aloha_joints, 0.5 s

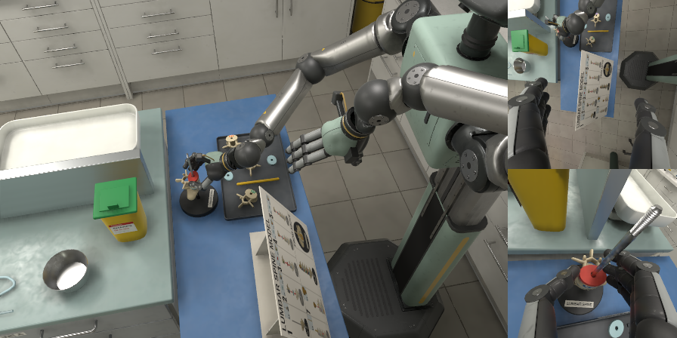R joints 48 25 -74 81 5 -68 147, 733 -141 164, 78 -22 -59, -3 -95 32, 34, tips 0 -28 145, 23 25 147, 0 23 146, -23 29 147. L joints 1 142 34 138 -34 38 -172, 393 147 541, 25 -26 -93, -97 -4 -25, 126, tips 0 76 145, 23 -74 147, 0 -74 147, -23 -74 147. Torso joints 934. Base. Camera 572 718 1274, -3 -61 -79, -99 10 -4
[0.011, 2.480, 0.602, 2.401, -0.599, 0.657, -3.008, 1.00, 0.000, 0.076, 0.145, 0.023, -0.074, 0.147, 0.000, -0.074, 0.147, -0.023, -0.074, 0.147, 0.830, 0.437, -1.292, 1.417, 0.091, -1.187, 2.574, 0.27, 0.000, -0.028, 0.145, 0.023, 0.025, 0.147, 0.000, 0.023, 0.146, -0.023, 0.029, 0.147, 0.934, 0.000, 0.000, 0.000]

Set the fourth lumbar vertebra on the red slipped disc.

[0.011, 2.480, 0.602, 2.401, -0.599, 0.658, -3.008, 1.00, 0.000, 0.076, 0.145, 0.023, -0.074, 0.147, 0.000, -0.074, 0.147, -0.023, -0.074, 0.147, 0.830, 0.437, -1.292, 1.417, 0.091, -1.187, 2.574, 0.36, 0.000, -0.033, 0.145, 0.023, 0.032, 0.147, 0.000, 0.030, 0.146, -0.023, 0.034, 0.147, 0.934, 0.000, 0.000, 0.000]
